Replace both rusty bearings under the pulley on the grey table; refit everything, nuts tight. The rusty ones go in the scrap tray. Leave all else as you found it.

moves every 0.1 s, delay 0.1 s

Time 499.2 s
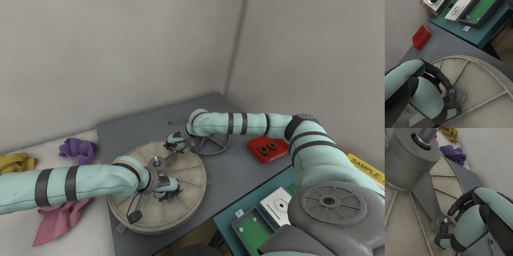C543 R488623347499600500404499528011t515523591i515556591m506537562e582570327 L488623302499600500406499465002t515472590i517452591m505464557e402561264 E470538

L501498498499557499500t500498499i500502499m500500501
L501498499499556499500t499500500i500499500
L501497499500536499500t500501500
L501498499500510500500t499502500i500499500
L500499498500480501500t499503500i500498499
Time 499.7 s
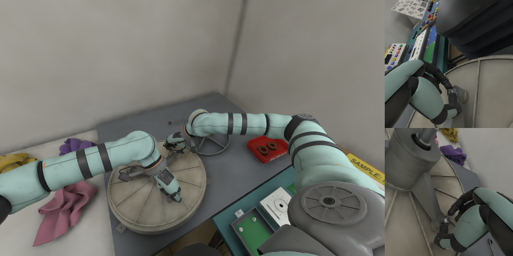C543 R488623347500600500404499528011t515523591i515556591m506537562e582570327 L488623302501600500416500555004t515474590i516450592m505464557e415568271 E470538

L498499498500456501500t499504499i500496499
L497498499500447500500
L498498499500446500500t500501500i499496500m500500502
L499499498500449500500t500499501i499497501m500500504
L500499498500453499500i499498501m500500504e490504493
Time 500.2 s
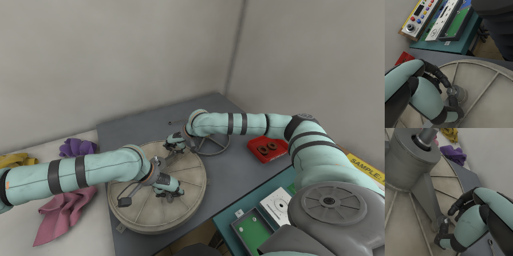C543 R488623347500600500404499528011t515523591i515556591m506537562e582570327 L488624302499600500401498483011t514478589i516446591m505464557e404561266 E470538

L500498498501452499500m500500503e495529491
L498498499501447500500m500500502
L498498500501442500500t501496500i500504500
L499498500501441500500t500495500i500505500
L500497499501448501500t500496500i500505500
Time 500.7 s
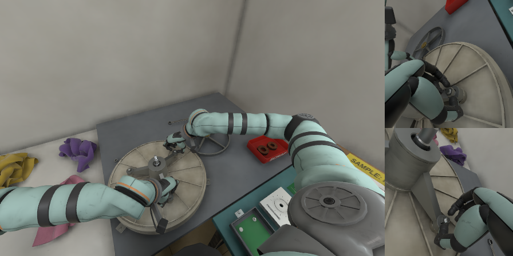C543 R488623347500600500404500528011t515523591i515556591m506537562e582570327 L487623302500600499459499409009t514476590i515445592m505464562e405570264 E470538

L500498499501471502500i500505500
Lt500503500i501505500
L498499499501499501500t500502499i500501499
L499499499500507500500t501497498i501503498m500500499
L500499499500529500500t501493497i501506496m500500497
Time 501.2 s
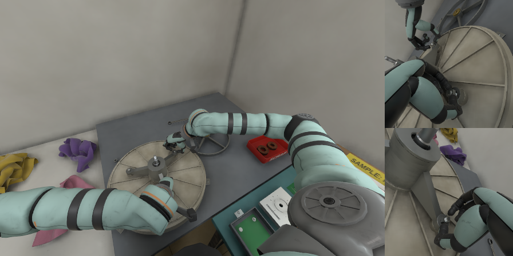C543 R488623347500600500404499528011t515523591i515556591m506537562e581570327 L487623302500600500506500400005t514475590i515451592m505464562e414573268 E470538

L500499499500549500500t501492497i501508496
L500499499500558500500t501492497i502509496m500500497
L500499499500558500500t501492497m500500497
L501498499500553499500e493464503
L501498499500549499500m500500497
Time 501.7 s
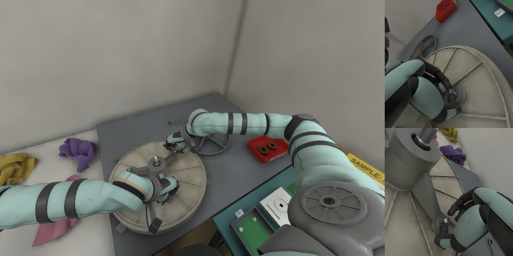C543 R488623347500600500404499528011t515523591i515556591m506537562e582570327 L488624302498600499429498430002t514472589i517452591m505464558e402566263 E470538

L500498500500549499500e507498506
L501498500500552499500m500500498
L501498499500556498500t500496498i499504498m501500500
L501498498499558499500t499500500i500499500m500500501
L501498498499543499500t499501500
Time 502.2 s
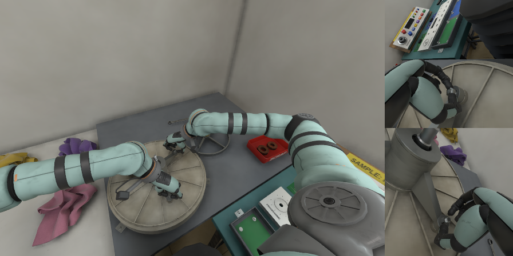C543 R488623347500600500404499528011t515523591i515556591m506537562e582570327 L488623302500600501402499521002t515472590i517452591m505464555e408565268 E470538

L501498499500518499500t499502500i500499500
L500498498500489501500t499502500i500498500
L498499498500461501500t499503501i500497500
L498499499500448500500t500504500i501497500
L498499499500447500500t500502500i500496500m500500502
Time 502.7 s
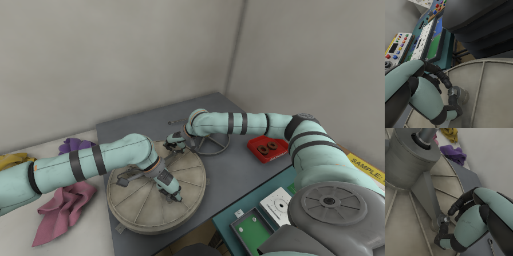C543 R488623347499600500404499528011t515523591i515556591m506537562e582570327 L488623302500600500405500531007t514476591i517449592m505464556e410566268 E470538

L498499499500450500500i498497500m500500504
L500498498500454500500t500499500m500500505e490492494
L501498497500455499500i498499500m500500504e493527489
L499498499501451500500t501499500e500539491
L497498500501445500500t501499500i499501500m500500502
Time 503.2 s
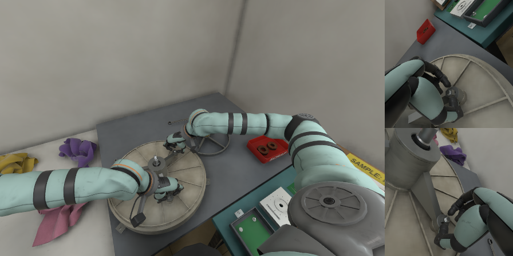C543 R488623347499600500404499528011t515523591i515556591m506537562e582570327 L488624301499600499419499442010t514477591i516445592m505464561e401563263 E470538

L498498500501441500500t501495500i500505500
L499498499501441501500
L500498499502459501500i500505500
L501498500502484501500t500498500i501505500
Lt500503500i501505500
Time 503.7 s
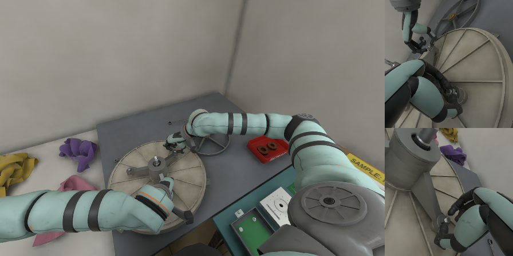C543 R488623348499600500404499528011t515523591i515556591m506537562e582570327 L487623302501600500504500400004t515473591i515449592m505464563e413575267 E470538

L498499498500499501500t500501499i500501499
L499499498t500497498i500503498m500500499
Lt501493497i501507496m500500497
L500498498500501500500t501491496i502509495
L500499498500518500500m500500497
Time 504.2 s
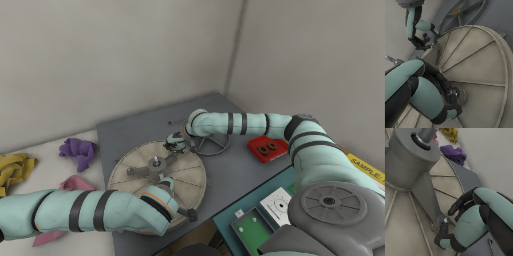C543 R488623347500600500404499528011t515523591i515556591m506537562e582570327 L487623302500600500507500400003t515473590i515452592m505464561e415575268 E470538

L500499499499542500500t501491497i502510495m500500497
L500499499499555500500i501510495
L501499499500558499500m500500497
L501499498500556499500t502492496e486469499
L501498499500551499500
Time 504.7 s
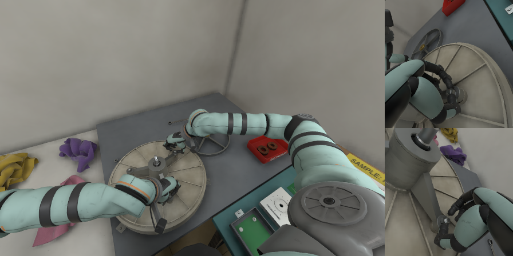C543 R488623347500600500404499528011t515523591i515556591m506537562e582570327 L488624302499600499437499423001t514472590i519453592m505464557e403569263 E470538

L500498500500548499500m500500498
L500498500500550499500e511508506
L501498499500554499500t502494497i499507496
L501498498500557499500t500498499i500502499m500500501
L501498498499553499500t499500500i500499500
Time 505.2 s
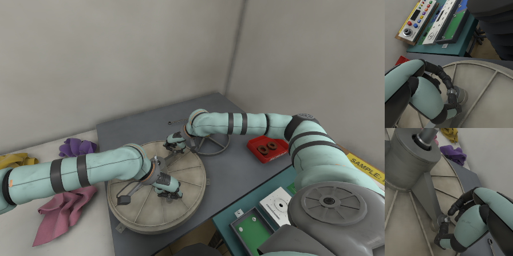C543 R488623348499600500404499528011t515523591i515556591m506537562e582570328 L488624302499600500401499510002t515473590i518453592m505464554e407565267 E470538

L501498498499532499500t499501500
L500498499500505500500t499502500i500499500
L498499498500474501500t499503500i500498499
L498500498500452501500t499505500i500493499m500500502
L497499499500446500500i499493500m500500504e470482486
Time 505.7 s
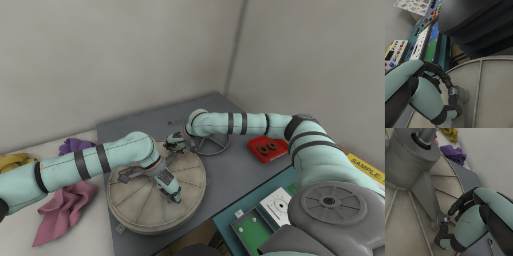C543 R488623347499600500404499528011t515523591i515556591m506537562e581570327 L488623302500600500409500540006t514476590i518450592m505464555e412568269 E470538

L498499499501446500500t501500500i497495500m500500505e479473492
L499498498500449500500m500500504e488481495
L501498497500453499500i498500500m500500503e492511492
L500499498500452500500i499500500
L498499499501446500500
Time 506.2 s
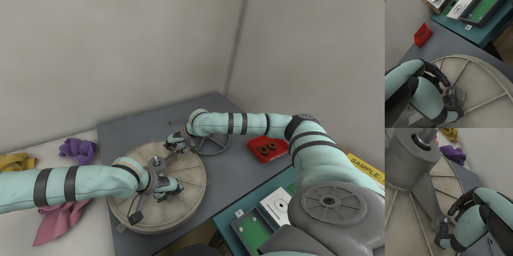C543 R488623347499600500404499528011t515523591i515556591m506537562e582570327 L488624302499600499416499446011t515477590i515444591m505464561e402562264 E470538

L498498500501442500500t500495500i500505500
L499497500501441500500
L499498499502452501500i500505500
L500498499502476502500i500505500
Lt500503500i500505500
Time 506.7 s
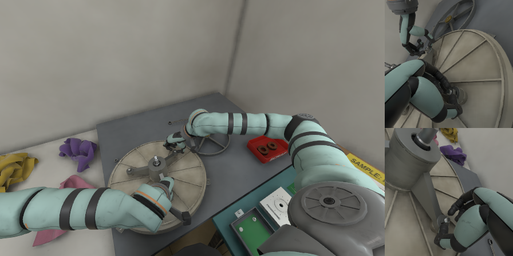C543 R488623348500600500404499528011t515523591i515556591m506537562e582570327 L487623302501600500501500400005t514474591i515448592m505464562e413572268 E470538

L499499499500499501500i500505500
L499499499499511500500t500499499i500501499
L500500498499535500500t501494498i501504497m500500498
L500500498500552500500t501491496i502507495m500500497
L500499498500558500500
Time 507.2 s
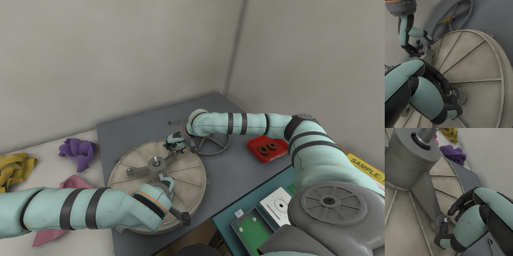C543 R488623347499600500404499528011t515523591i515556591m506537562e581570327 L487624302500600499483499402004t515474590i515452591m505464561e409572266 E470538

L500498499500557499500t501492497i502509496m500500497
L501498499500552499500i501509496e494465504
L500497500501548499500m500500497
L500497500500548499500e508502505
L501498499500551499500t501493497m500500498
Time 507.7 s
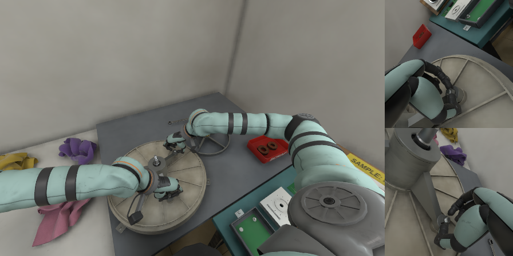C543 R488623347499600500404499528011t515523591i515556591m506537562e582570327 L488623302499600500407499464002t514472590i517452591m505464557e403558265 E470538

L501498498499555499500t500497498i500504498m501500500
L501498498499557499500t499500500i501500500m500500501
L501498499499541499500t499501500i500499500
Lt499502500i500499500
L499498498500486500500t499502500i500498499
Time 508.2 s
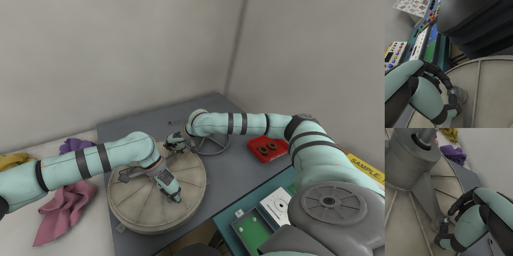C543 R488623347500600500404499528011t515523591i515556591m506537562e582570327 L488624302501600500416501554004t515474590i517451592m505464556e415567271 E470538

L498498498501459501500t499504499i500496499
L497499499500448501500t500504500i499494500m500500503
L498499499500448500500t500501500i498495500m500500504
L499499499500450500500m500500504
L500498497500454499500m500500503e490496494
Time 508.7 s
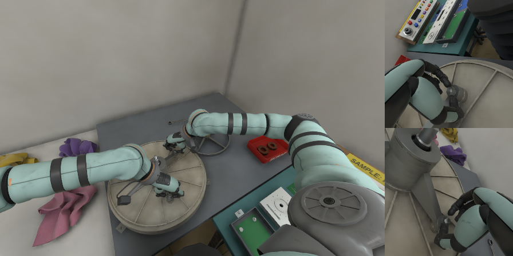C543 R488623347500600500404500528011t515523591i515556591m506537562e582570327 L488624302499600500401499489011t514478590i516445591m505464559e405561266 E470538

L501498497500455499500i499500500e492531489
L499499499501450500500
L497498500501444500500t500499500i499501500
L498498500501441500500t500495500i500505500
L500498499501442501500t501495500
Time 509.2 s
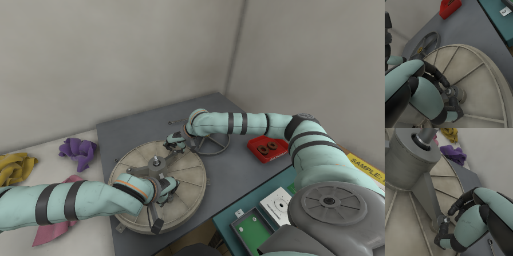C543 R488623347500600500404500528011t515523591i515556591m506537562e582570327 L487623301500600499451499413011t514477590i514444591m505464562e404569264 E470538

L501498499502462501500i501505500
L500498500502486502500i501505500
L498499499500497501500t500503500i501505500
L498499499500501500500i500501500
L499499499500520500500t500498499i500502498
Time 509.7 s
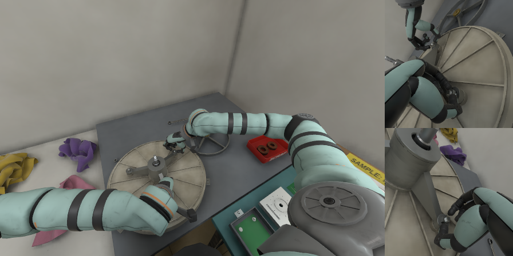C543 R488623347499600500404499528011t515523591i515556591m506537562e581570327 L487623302500600500507500400004t515474590i516451592m505464562e414573268 E470538

L501499498499543501500t501494497i501505496m500500498
L501499498500556500500t501491496i502508495m500500497
L500499499500559499500
L501498498500555499500i501509496m500500497
L501497499500550499500t501493498e499468506
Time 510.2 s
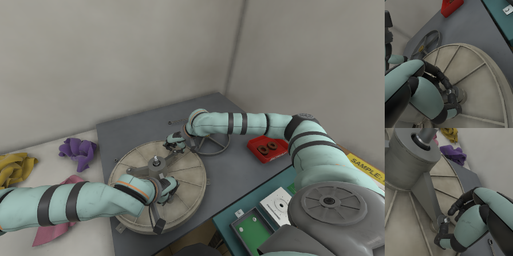C543 R488623347500600500404499528011t515523591i515556591m506537562e582570327 L487624302499600499435499424002t515472589i517451591m505464559e403568263 E470538

L500497500501549499500m500500497e505485507
L501497500501551499500
L501498499500554499500t501495498i501506497
L501497499499557498500t500499499i500501499m500500501
L501497499499552498500t500501500i500499500
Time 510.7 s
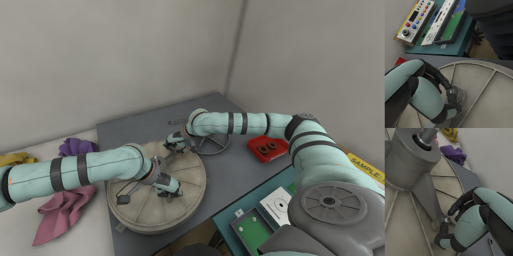C543 R488623347500600500404499528011t515523591i515556591m506537562e582570327 L488623302499600501401499512002t515473590i516452592m505464556e407564267 E470538

L502497499500530499500i500499500
L501498498t499502500i500498500m500500501
L500498498500501500500t499503499i500498499
Lt499505500i500496499
Lt499503500i500497500
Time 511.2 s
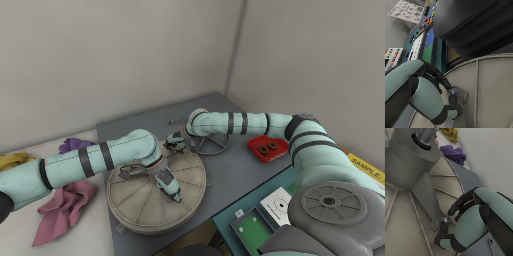C543 R488623347500600500404499528011t515523591i515556591m506537562e582570327 L488623301500600500418500557006t515475590i515449592m505464557e416567271 E470538

L499499499500493500500t500500501i500496500m500500502
L499499499500470500500i499498500m500500503
L498499499500451500500
L497499499501446500500m500499502
L498499499501446500500m500499502
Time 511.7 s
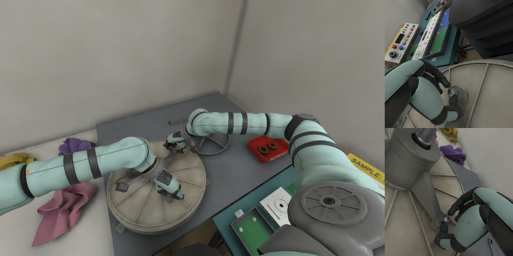C543 R488623347499600500404499528011t515523591i515556591m506537562e582570327 L488623302499600500402500519010t514477590i515445591m505464560e408565267 E470538

L499498498500450499500e488487493
L501498497500454499500m500500501e491523488
L500498498500451500500e499540490
L498498500501445500500
L498498500501441500500t500495500i500504500
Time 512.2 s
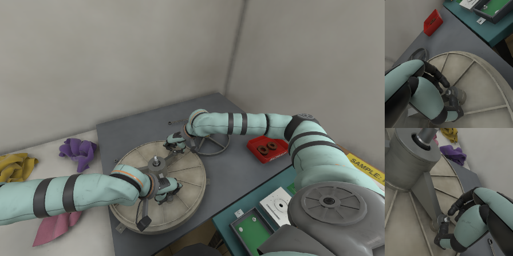C543 R488623348499600500404499528011t515523591i515556591m506537562e582570327 L487624301499600499428499430011t514477590i514445591m505463562e402568262 E470538

L499498499501440500500
L500498499502454501500i500505500
L500499499501479502500t500501500i500505500
Lt500503500
Li500503500
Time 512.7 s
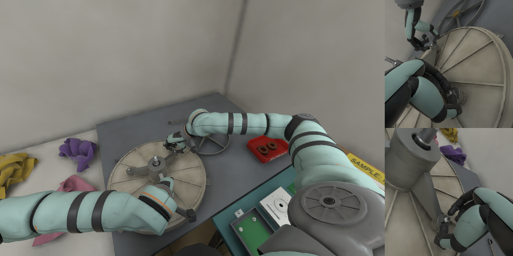C543 R488623347499600500404499528011t515523591i515556591m506537562e581570327 L487623302500600500506500400005t514474591i515450592m505463562e414576267 E470538

L499499499500513500500t501498499i501502499
L500499499500537500500t501493497i501505497m500500497
L500499498500553500500t501490496i502508495
L500499498500558500500
L500498498500557499500t501492497i501509496m500500497e483470497
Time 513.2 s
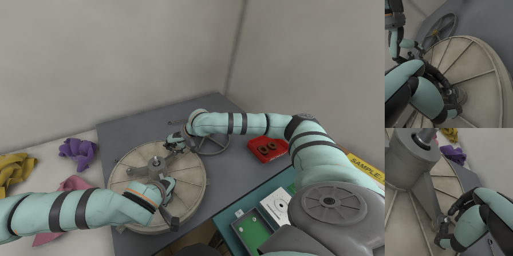C543 R488623347499600500404499528011t515523591i515556591m506537562e582570327 L487624302499600499460499408003t515473590i516451591m505463560e405573263 E470538

L500498499500553499500i501510495
L500497500500550499500m500500497
L500497501500550499500m500500497
L501497500500552499500t501494497i501507496m500500498
L501497499500555498500t500498499i500503499m500500501
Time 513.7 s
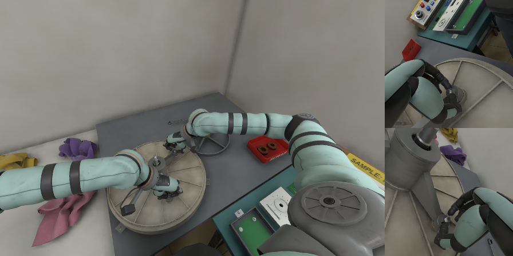C543 R488623347499600500404499528011t515523591i515556591m506537562e582570327 L487624302498600500401498486002t515472590i516452592m505463556e403562265 E470538

L501497499499555498500t499500500i500499500
L501497499499536499500t499501500
L501497499500511500500t499502500i500499499
L500498498500480500500t500503500i500498499
L498499498500455500500t499504500i499496500
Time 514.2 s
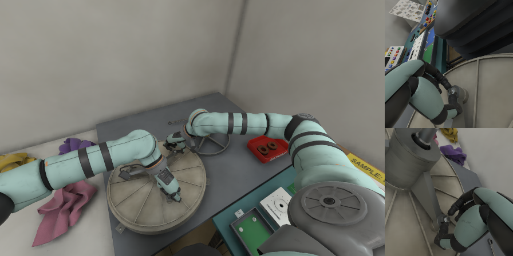C543 R488623347499600500404499528011t515523591i515556591m506537562e582570327 L488623302500600500416500555005t515474590i515450592m505463557e415567271 E470538

L497499499501447500500t500504500i500497500e469483485
L498499499501446500500t500501500i500496500m500500502
L500498498500449500500m500500504e486480494
L501498497499453499500m500500504e490515490
L500499498500452499500m500500503e495538488
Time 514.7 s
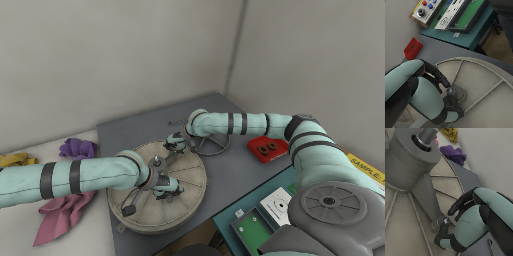C543 R488623348500600500404499528011t515523591i515556591m506537562e582570327 L488624302499600500406499465011t514478590i515445591m505463559e403559265 E470538

L498498500501447500500m500500502
L497498500501442500500t500496500i500504500
L499498499501441501500t500495500i500505500
L500498499501449501500i500505500
L500498499502471501500i500505500
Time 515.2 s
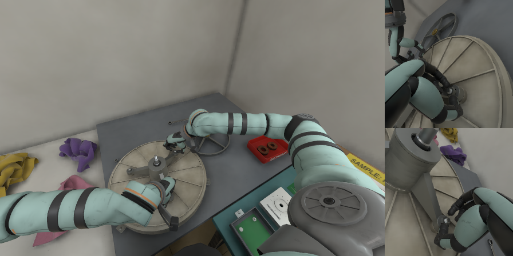C543 R488623348500600500404500528011t515523591i515556591m506537562e582570328 L487624302501600499481499402007t514475590i515447592m505463562e409574265 E470538

Lt500503500i501505500
Li500503500
L499499499500507501500t500499499i500502498
L500499499499529501500t501494498i501505497m500500498
L500499499499550500500t501491497i502507496m500500497
